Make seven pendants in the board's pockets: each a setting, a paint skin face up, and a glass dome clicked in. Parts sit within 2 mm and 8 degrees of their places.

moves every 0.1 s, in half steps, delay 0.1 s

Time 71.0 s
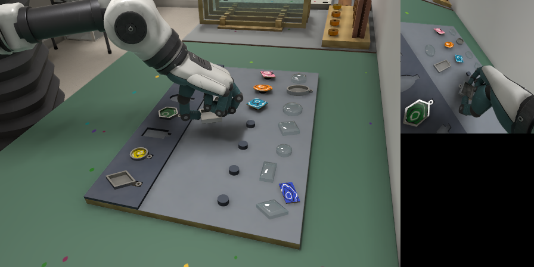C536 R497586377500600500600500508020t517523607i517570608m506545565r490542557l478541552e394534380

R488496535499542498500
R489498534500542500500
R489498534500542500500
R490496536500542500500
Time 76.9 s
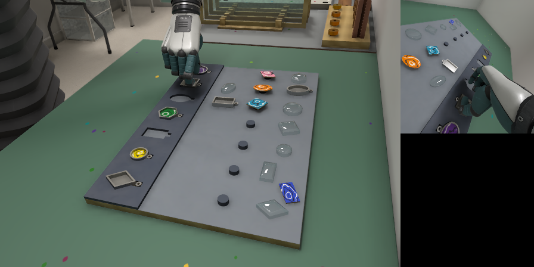C536 R490586414500600500486500401021t516521606i517572608m506543574r490540566l479539559e414526431

R528496438499462498500
R527496441500462500500
R527496436500462500500
R530496437499462498500
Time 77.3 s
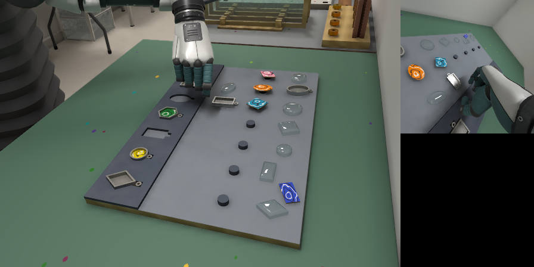C536 R496586401500600500512500401022t516522606i517573608m506544574r490540566l479539559e412529423

R528496438499462498500
R528496438500462500500
R528494438500462500500
R527496441499464498500
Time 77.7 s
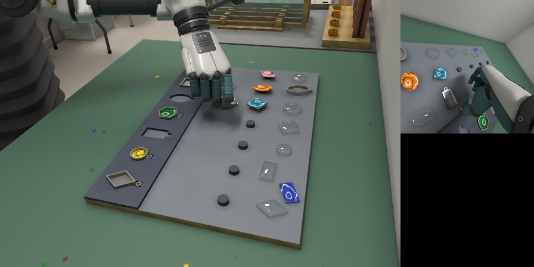C536 R502586387499600500540500409022t516522606i517573608m506544574r490540566l479539559e412531411

R522496449499468498500
R518496458502474499500
R511496472502484499500
R507496486499490498500
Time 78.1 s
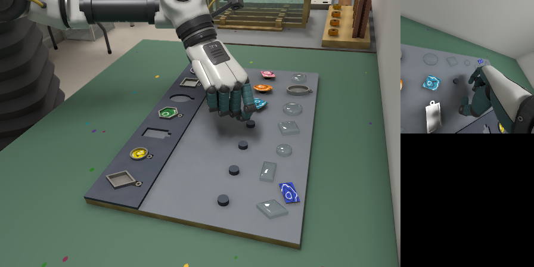C536 R507586377500600500558501419022t516522606i517573608m506544574r490540566l479539559e412530404

hold
hold
hold
hold
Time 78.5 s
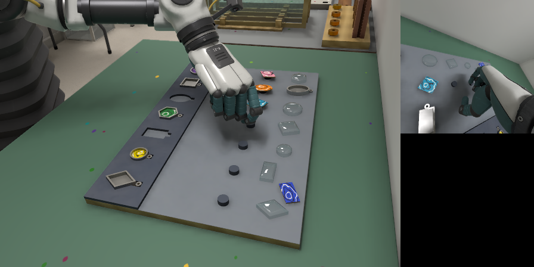C536 R508586375500600500561500421022t516522606i517573608m506544574r490540566l479539559e412530403

R498494501
Re500512496
Re499522494
Re499534494
Re500536491
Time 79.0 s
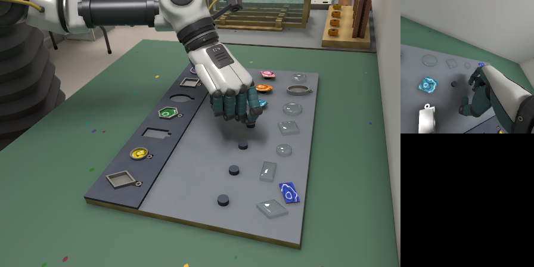C536 R508587375500600500561500421022t516522606i517573608m506544574r490540566l479539559e412532403

R498492501e502538490
Re502542490
Re505544491
Re505546491
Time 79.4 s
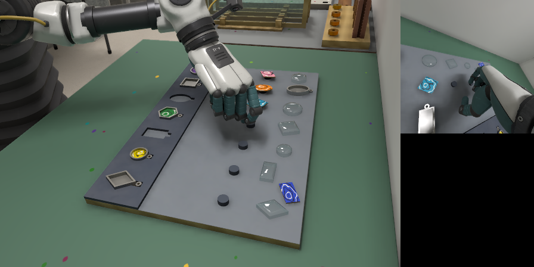C536 R508586375501600500561500421022t516522606i517573608m506544574r490540566l479539559e411540402

Re506544490
Re509542491
R498494501e509542491
Re511542490
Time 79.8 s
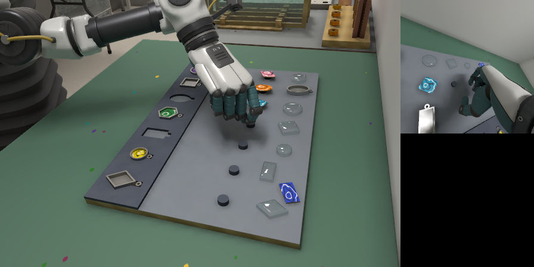C536 R508586375501600500561500421022t516522606i517573608m506544574r490540566l479539559e413551400

Re511540490
R498496501e510534493
Re510528493
Re509520496
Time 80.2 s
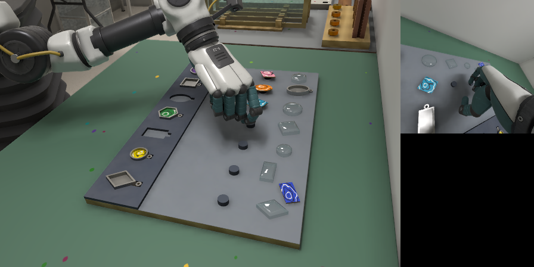C536 R508586375500600500561500421022t516522606i517573608m506544574r490540566l479539559e414557399

R496498502
Re505508497
R496498502
hold
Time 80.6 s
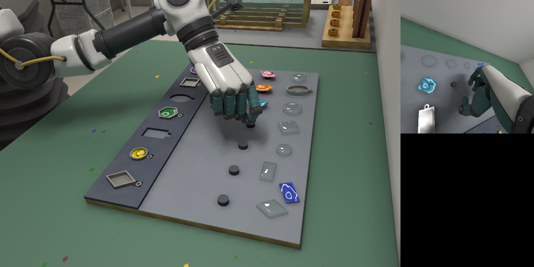C536 R508586375501600500561499421022t516522606i517573608m506544574r490540566l479539559e415560399

hold
R498498501
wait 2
B501498507
B502494523
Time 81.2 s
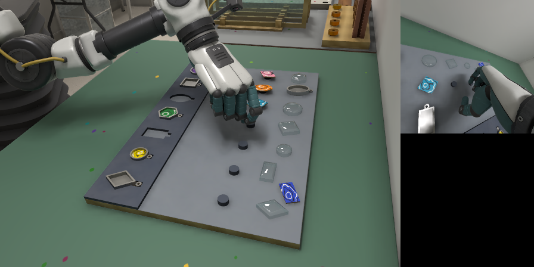C536 R508586375501600500561500421022t516522606i517573608m506544574r490540566l479539559e415561399

B503490540
B503489548
B503490544
B502493528
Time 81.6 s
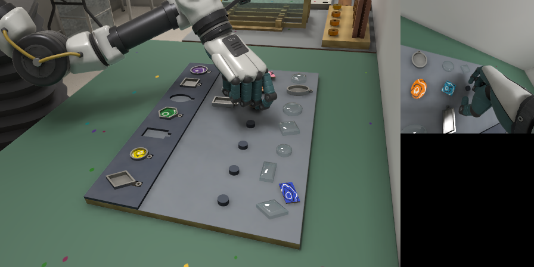C536 R516586387500600500568500427022t516522606i517573608m506544574r490540566l479539559e422561402

R495494504500500500500
hold
hold
hold
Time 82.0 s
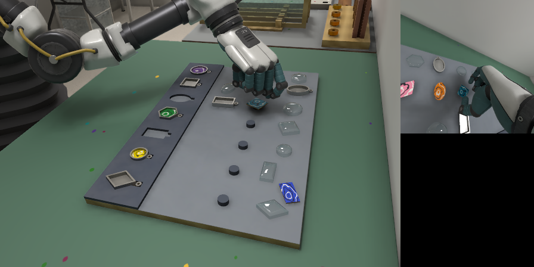C536 R521586394500600500572500430022t516522606i517573608m506544574r490540566l479539559e425561404

hold
R499498498
hold
hold
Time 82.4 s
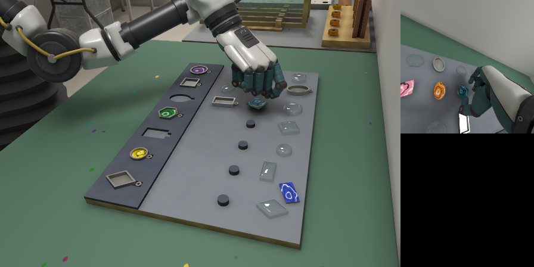C536 R520586394500600500571500430022t516522606i517573608m506544574r490540566l479539559e425561404

hold
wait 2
R498504501
R498512501
hold
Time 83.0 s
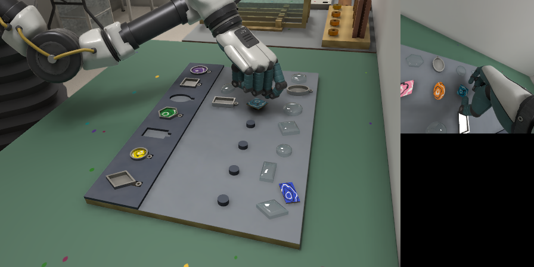C536 R520587394500600500572500430022t516522606i517573608m506544574r490540566l479539559e425561404

R496504502
hold
hold
hold
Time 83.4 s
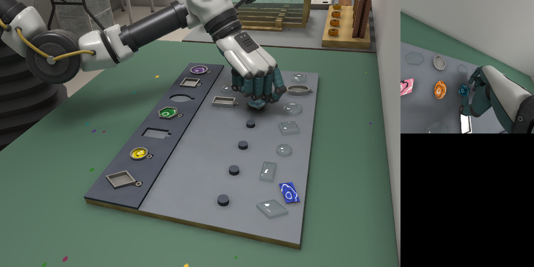C536 R520589394500600500571500430022t516522606i517573608m506544574r490540566l479539559e424561404

R500504500499504498500
R502514499499508498500
R500516500500508500500
R498510501t501505500i501495500
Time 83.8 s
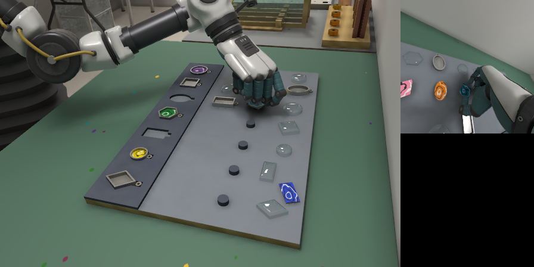C536 R521591394501600500569499428022t516522606i517573608m506544574r490540566l479539559e425561405

R497506499
R497504499
Rt500501499i500499499m500500499r500500499
Rt500501500i500499500m500500501r500500501
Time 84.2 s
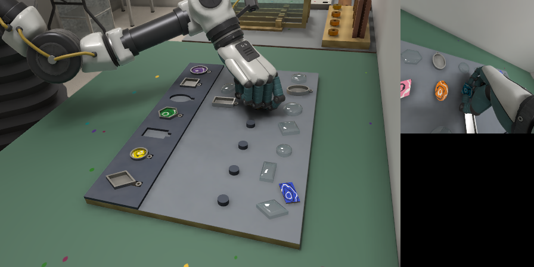C536 R521593394500600500568500427015t517526606i518568607m506544574r490540566l479539559e424562405

Rt500498500i500498500m500500499r500500499
Rt500500501i500499501m500500501r500500501
Rt500501500i500498500m500500499r500500499
Rt500503499i500498499m500500497r500500498l500500498
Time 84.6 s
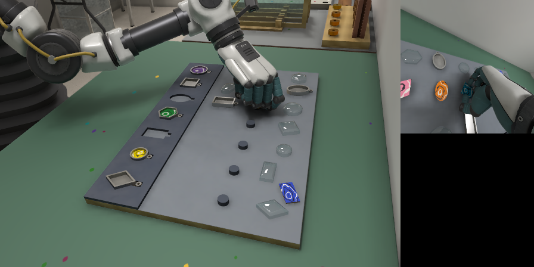C536 R521593394500600500568500427014t517526607i518567608m507543574r490540566l479539559e424562405

Rr500500497
R498492501t500501500m500500497l500500498
R496486502i500501500
R497476504
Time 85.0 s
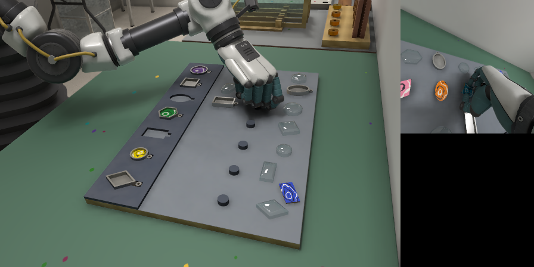C536 R521592394500600500568500427011t517528606i518565607m507544570r490540563l479539557e424562405

R494470505500498500500i500501501m500500501
R485468511500494500500r500500501
R468474522500488500500l500500501
R450482539500480500500m500500501
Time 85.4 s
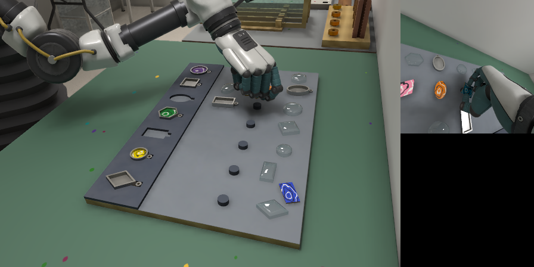C536 R519587395501600500570500429012t517528606i518566608m507544571r490540563l479539557e425561405

R435490553500474500500t500499500m500500501
R423496561498470501500r500500501
R418498565500468500500m500500501
R417498564500466500500
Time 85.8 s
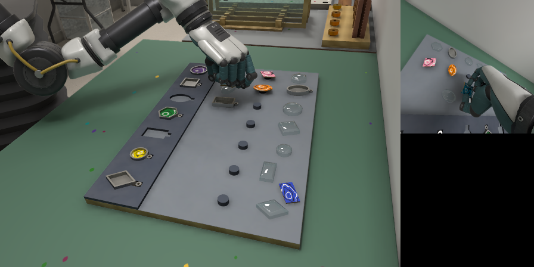C536 R506586406501600499582499443013t517527606i518566608m507544572r490540564l478539558e414568407

R419496563500466500500
R427498557501470502500
R439502549501476502500
R454506538500482500500l501500501
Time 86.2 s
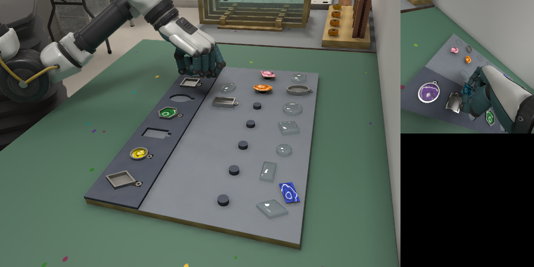C536 R491586418501600500592499462013t517527606i518566608m507543572r490540564l478539558e400574413

R470508525500488500500
R485506514500492500500
R494504505
hold
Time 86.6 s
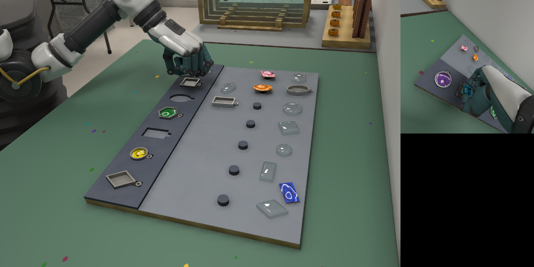C536 R486588422501600500595499469013t517527606i518566608m507543572r490540565l479539559e393576418

hold
hold
R496504502501504502500
R497510504501506502500
R497512504
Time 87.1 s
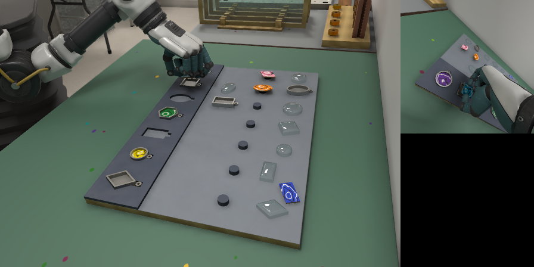C536 R486589422500600500595500468013t517527606i518566608m507543573r490540565l479539559e393576418

R498508501
R498504501t500499500i499502500m500500501
R498500501t500497500i499504500r500500501
Rt500495500i499505500m500500502l500500501
